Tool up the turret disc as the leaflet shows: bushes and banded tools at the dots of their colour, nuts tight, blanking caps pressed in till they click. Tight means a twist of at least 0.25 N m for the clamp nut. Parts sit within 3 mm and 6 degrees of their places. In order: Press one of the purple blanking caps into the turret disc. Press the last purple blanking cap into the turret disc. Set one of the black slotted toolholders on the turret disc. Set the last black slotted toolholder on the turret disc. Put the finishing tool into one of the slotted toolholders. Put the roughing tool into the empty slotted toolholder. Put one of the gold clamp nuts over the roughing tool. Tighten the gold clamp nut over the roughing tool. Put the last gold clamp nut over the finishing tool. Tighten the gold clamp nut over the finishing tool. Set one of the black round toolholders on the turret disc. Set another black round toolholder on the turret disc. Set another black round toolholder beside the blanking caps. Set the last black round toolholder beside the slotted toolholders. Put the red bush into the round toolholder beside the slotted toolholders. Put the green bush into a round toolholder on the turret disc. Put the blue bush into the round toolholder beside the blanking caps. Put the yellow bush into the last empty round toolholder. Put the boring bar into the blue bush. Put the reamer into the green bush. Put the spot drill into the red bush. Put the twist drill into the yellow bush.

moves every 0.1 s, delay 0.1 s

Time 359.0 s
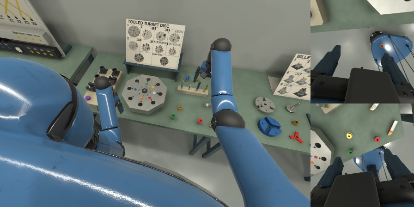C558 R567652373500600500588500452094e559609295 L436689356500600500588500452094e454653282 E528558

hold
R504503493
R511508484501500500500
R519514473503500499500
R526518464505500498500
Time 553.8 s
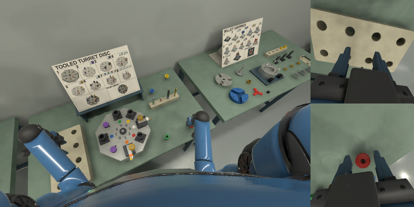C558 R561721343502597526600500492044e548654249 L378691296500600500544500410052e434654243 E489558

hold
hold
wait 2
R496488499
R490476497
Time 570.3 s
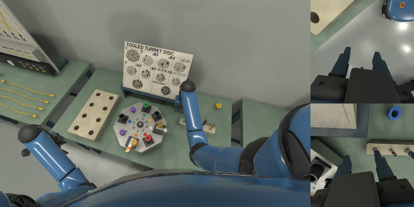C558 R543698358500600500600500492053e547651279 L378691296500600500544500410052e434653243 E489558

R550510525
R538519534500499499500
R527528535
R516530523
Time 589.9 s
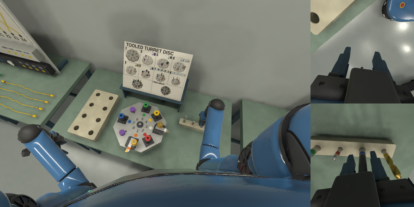C558 R577713339500600500600500494036e552654264 L378691296500600500544500410052e434654243 E489558

hold
hold
R500499500500500500471
hold
hold
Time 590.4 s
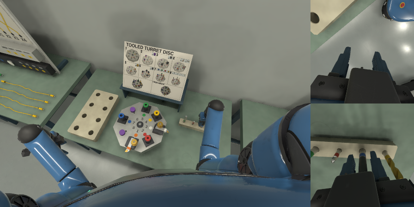C558 R577714340500600500600500494036e552654264 L378691296500600500544500410052e434654243 E489558

hold
hold
hold
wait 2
R500486500
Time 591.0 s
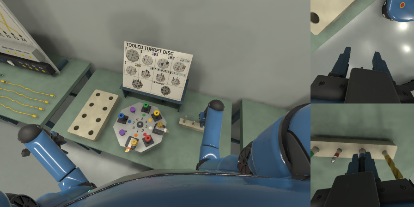C558 R577714340500600500600500494016e552654264 L378691296500600500544500410052e434654243 E489558

R500472500
R499462500
R497456500
R487451501504500499500
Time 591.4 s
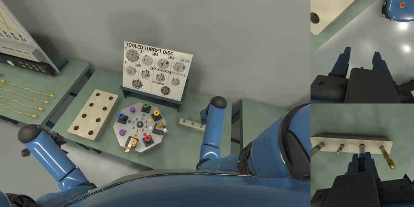C558 R577704340500600500600500494016e552654264 L378691296500600500544500410052e434653243 E489558

R474451504508500498500
R460460504508500499500
R448472504507500501500
R442483505505500502500
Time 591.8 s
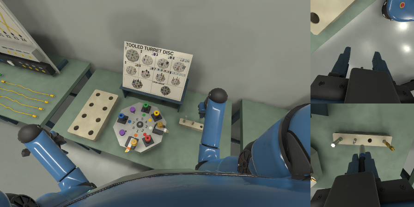C558 R566684341503600510600498494016e550654262 L378691296500600500544500410052e434653243 E489558

R439491505504500503500
R438494505503499504500
R438494504503499505500
R438493503502500505500
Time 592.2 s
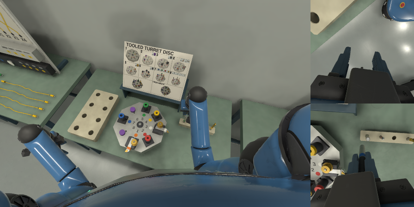C558 R540678343499599516600501494016e549654261 L378691296500600500544500410052e434653243 E489558

R438493503500500504500
R437494504499499503500
R437494504499499503500
R438493503498500504500
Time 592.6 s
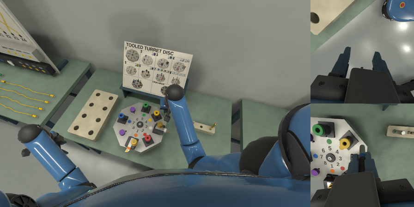C558 R512676345494598517600507495016e543653268 L378691296500600500544500410052e434654243 E489558

R438493503
R438493503498500502500
R438493502496499501500
R439494502495499499500
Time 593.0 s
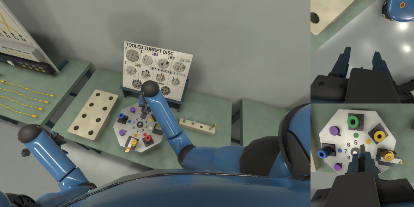C558 R485673346491599514599510494016e532650279 L378691296500600500544500410052e434653243 E489558

R439495502495500497500
R440497502493500496500
R445501502492500495500
R460507501495500496500
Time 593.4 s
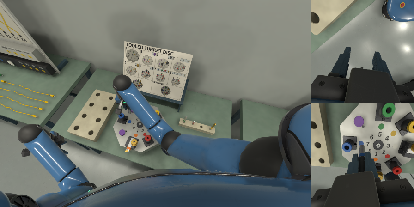C558 R459671347496600505600505494016e514640290 L378691296500600500544500410052e434653243 E489558

R476512500498500498500
R490508500
R498502500500500500500
hold
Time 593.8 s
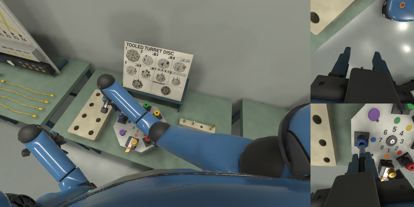C558 R447675347500600500600500494016e505632294 L378691296500600500544500410052e434653243 E489558

hold
R500505500
R500511501
R500512500
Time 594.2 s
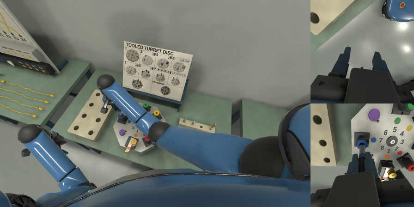C558 R446676347500600500600500494016e505632295 L378691296500600500544500410052e434653243 E489558

R501511500
R501513500
R501516500
R501518500
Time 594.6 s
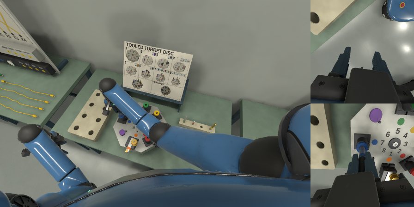C558 R446682347500600500600500494016e505633294 L378691296500600500544500410052e434654243 E489558

R501517500
R501514500
R501510500
R501505499
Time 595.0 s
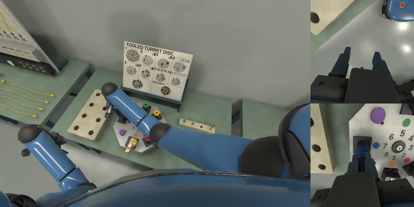C558 R446690347500600500600500494016e506633294 L378691296500600500544500410052e434653243 E489558

hold
hold
hold
R501502500499500500515
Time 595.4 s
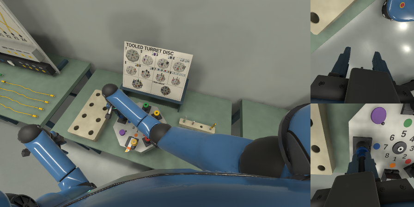C558 R446691347500600500600500494016e506633294 L378691296500600500544500410052e434654243 E489558

R501501500
hold
R501500500
hold
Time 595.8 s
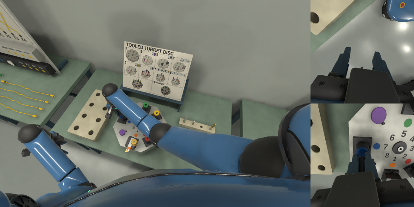C558 R446691347500600500600500494020e506633294 L378691296500600500544500410052e434654243 E489558

R500497500
R500485499
R499472499
R500464499
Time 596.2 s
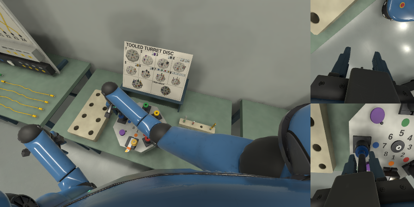C558 R446687347500600500600500494031e506633294 L378691296500600500544500410052e434653243 E489558

R501460500501500500500
R503458501503500503500
R509461502505500506500
R530477502507500506500
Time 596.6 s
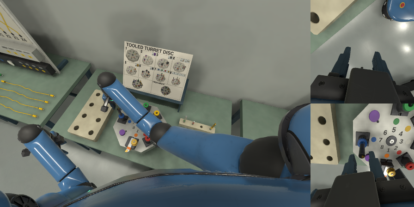C558 R447669348496600503600504494031e506633294 L378691296500600500544500410052e434654243 E489558

R549496502507500505500
R557512502505500503500
R558521501502500500500
R558525500498500497500
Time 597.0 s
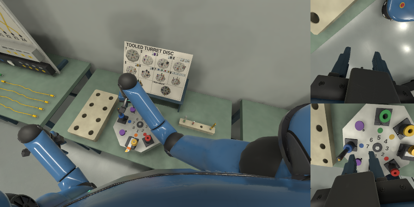C558 R468668349490599512599511495031e519643288 L378691296500600500544500410052e434654243 E489558

R557526500496500495500
R556526500497500495500
R556526500497500496500
R557526499495500496500
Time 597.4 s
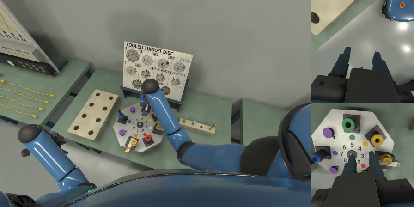C558 R494680348495600508600505495031e533649280 L378691296500600500544500410052e434653243 E489558

R557525498493500495503
R555524499495501496500
R551523500
R540519500
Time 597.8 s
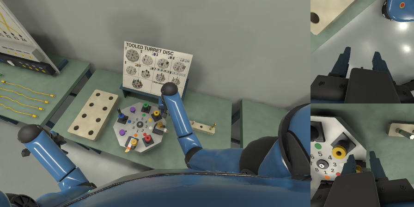C558 R518691348500600500600500494034e542652275 L378691296500600500544500410052e434653243 E489558

R528513500
R514506500
hold
hold
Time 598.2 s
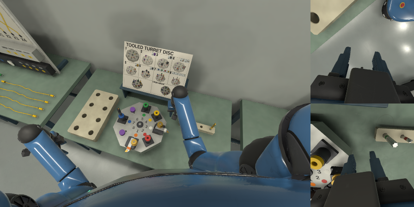C558 R529696348500600500600500494034e545653271 L378691296500600500544500410052e434654243 E489558

hold
hold
hold
R501497500 L500497500
R500491500e500492501 L500491500e500492500
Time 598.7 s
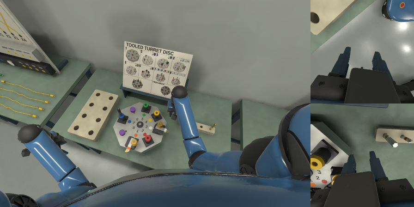C558 R528696348500600500600500494034e546653271 L378691296500600500544500410052e434653243 E489558

R500486500e500484500 L500486500e501484499
R500486500e500483500 L500485500e501483499
R500491499e500490500 L500491499e500490500
hold
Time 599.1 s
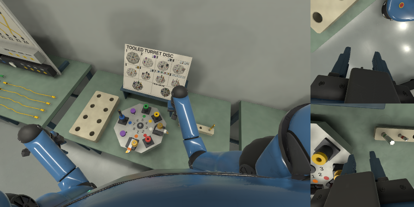C558 R529696348500600500600500494034e546653271 L378691296500600500544500410052e434653243 E489558

hold
hold
L500499500
hold
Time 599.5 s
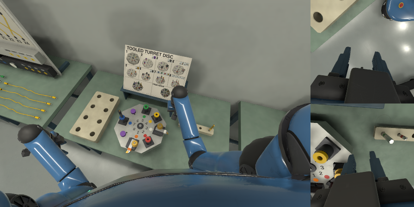C558 R528696348500600500600500494034e546653271 L378691296500600500544500410052e434653243 E489558

R507501500
R518505500
R529508500
R538511500
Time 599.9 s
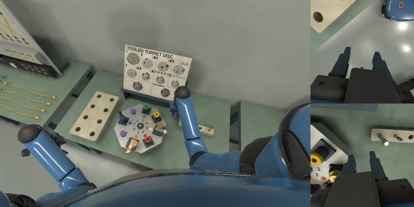C558 R534697348500600500600500494034e546653271 L378691296500600500544500410052e434653243 E489558

R538511501500499500500
R530508500
R518505500500500500500
R507502500 L500500500
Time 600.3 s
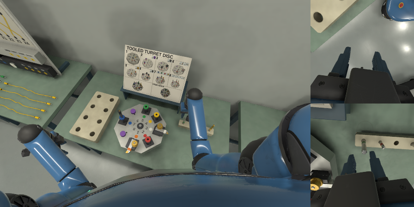C558 R548701348500600500600500495034e549653269 L378691296500600500544500410052e434653243 E489558

hold
hold
hold
R500513501
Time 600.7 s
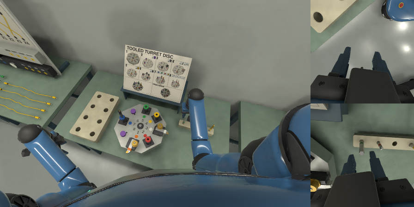C558 R549702348500600500600500494034e549653269 L378691296500600500544500410052e434654243 E489558

R499527501
R499534500
R499535500
R500530500
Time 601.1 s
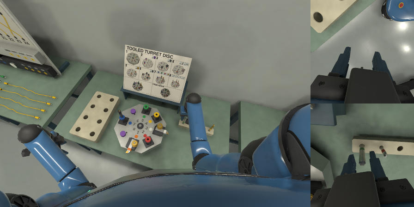C558 R549714349500600500600500494034e549653269 L378691296500600500544500410052e434654243 E489558

R500521500
R500511500
hold
hold
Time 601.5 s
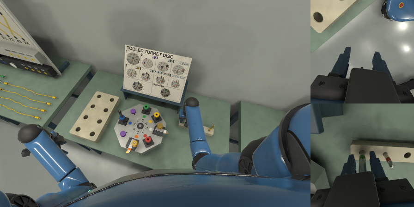C558 R549722349500600500600500494034e549653269 L378691296500600500544500410052e434654243 E489558

R500499499500500500473
hold
R500500500
hold
hold
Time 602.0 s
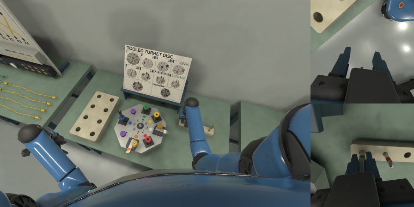C558 R549722349500600500600500494014e549653269 L378691296500600500544500410052e434654243 E489558

hold
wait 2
R500487500
R500474500
R500466500
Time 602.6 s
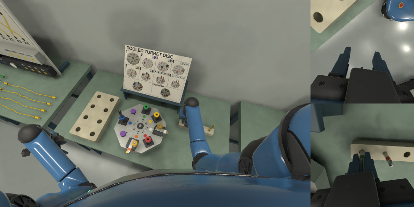C558 R549720349500600500600500494013e549653269 L378691296500600500544500410052e434653243 E489558

R498461500
R491454503
R483451505
R471457509501500500500
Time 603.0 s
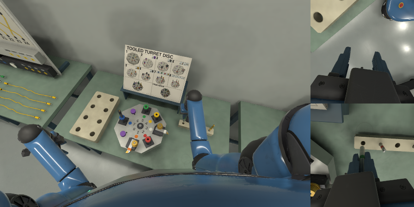C558 R547702349500600501600500494013e549653270 L378691296500600500544500410052e434654243 E489558

R459466512502500500500
R452475514
R448482515500500501500
R446487515501500502500
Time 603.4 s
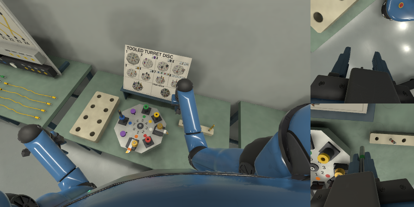C558 R531687354501600502600500494013e545651278 L378691296500600500544500410052e434654243 E489558

R446489515502500502500
R446489514501500501500
R447490514498500500500
R448493513497500500500
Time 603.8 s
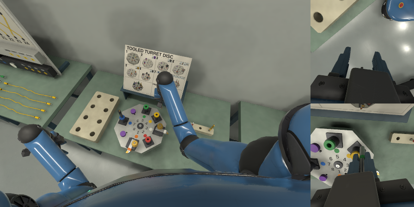C558 R506681361499600504600501494013e536647288 L378691296500600500544500410052e434654243 E489558

R452498512498500500500
R465505510499500500500
R480510506
R492508502
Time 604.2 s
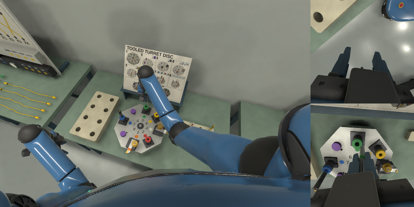C558 R488680365500600500600500494013e525640298 L378691296500600500544500410052e434654243 E489558

R499502500
hold
hold
R500506501
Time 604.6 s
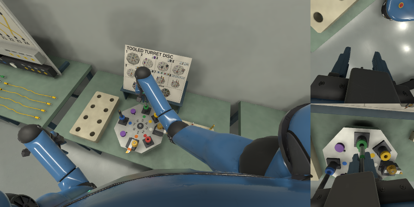C558 R484683367500600500600500494013e524639299 L378691296500600500544500410052e434654243 E489558

R499512501
R500512500
R501511499
R501513500
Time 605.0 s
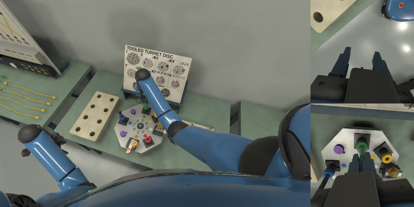C558 R484687367500600500600500494013e524639298 L378691296500600500544500410052e434653243 E489558

R501517500
R501518500
R501518500
R501515500
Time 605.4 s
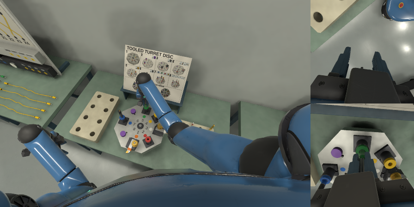C558 R484694367499600500600500494013e524640298 L378691296500600500544500410052e434654243 E489558

R501510500
R501505500
hold
hold
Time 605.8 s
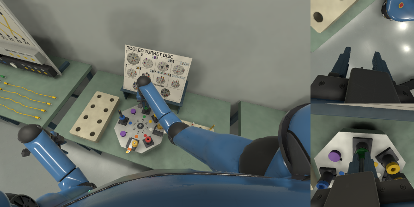C558 R484699367500600500600500494013e524640298 L378691296500600500544500410052e434654243 E489558

hold
R501501500500500499515
hold
hold
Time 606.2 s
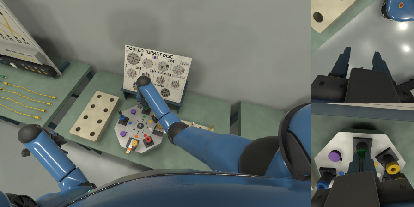C558 R484699367500600500600500494015e524640298 L378691296500600500544500410052e434653243 E489558

R500499500
R500498499
R500496499
R500486499
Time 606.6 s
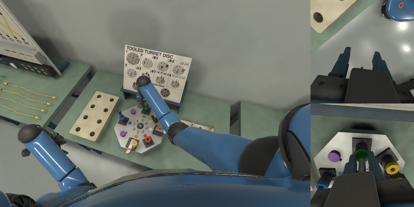C558 R484699367500600500600500494028e524640297 L378691296500600500544500410052e434653243 E489558

R500474500
R500466500
R502462500
R510461498502500501500
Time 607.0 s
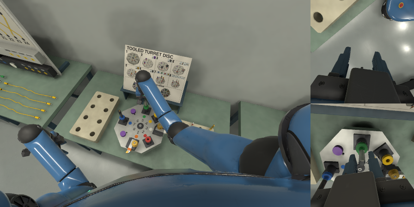C558 R484687367500600500600500494028e524640298 L378691296500600500544500410052e434654243 E489558

R522466495503500501500
R538487490504500500500
R550507487504500500500
R554520485502500499500
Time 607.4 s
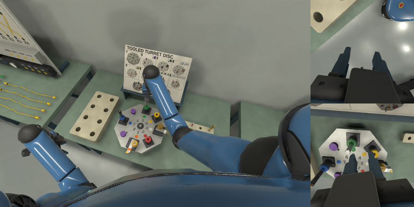C558 R497677364499600506600501494028e529643294 L378691296500600500544500410052e434653243 E489558

R553525486501500498500
R552526486502500498500
R551526486503500499500
R551526487504500499500
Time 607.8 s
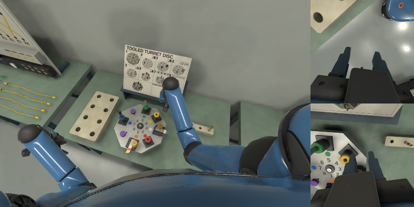C558 R517686358500600508600500494028e541650280 L378691296500600500544500410052e434653243 E489558

R551526487504500499500
R551526486504500499500
R551525486504500500500
R550525487504500500500
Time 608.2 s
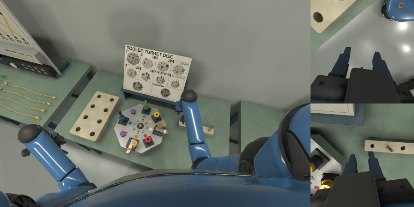C558 R543699351501599515600500495028e548654266 L378691296500600500544500410052e434653243 E489558

R547523488504500499500
R536518491503500499500
R525513493502501499500
R513507497
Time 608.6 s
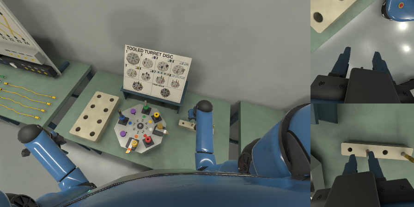C558 R560707347500598519600501495028e549654256 L378691296500600500544500410052e434654243 E489558

hold
hold
hold
R500514500
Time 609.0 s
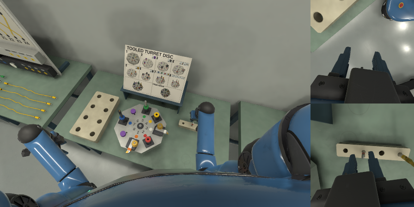C558 R563709346501598520600500494028e549654255 L378691296500600500544500410052e434654243 E489558

R501527500
R501528500
R500521500
R500512500
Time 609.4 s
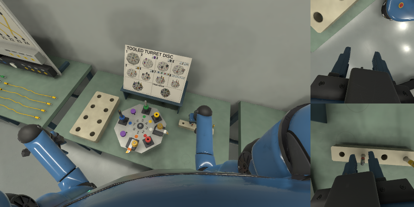C558 R563718346501598520600500494028e549654256 L378691296500600500544500410052e434654243 E489558

hold
hold
R500499499501500500472
hold
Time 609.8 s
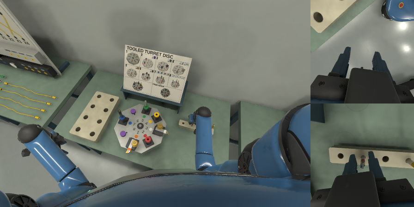C558 R563721346501598521600500494028e549654256 L378691296500600500544500410052e434654243 E489558

hold
hold
hold
hold
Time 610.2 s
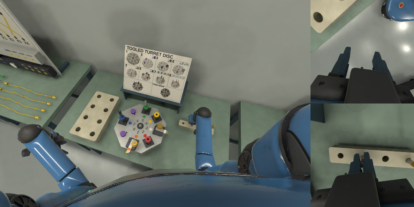C558 R563721346501598521600500494009e549654255 L378691296500600500544500410052e434654243 E489558

hold
hold
R500485500
R500470500
R499460499
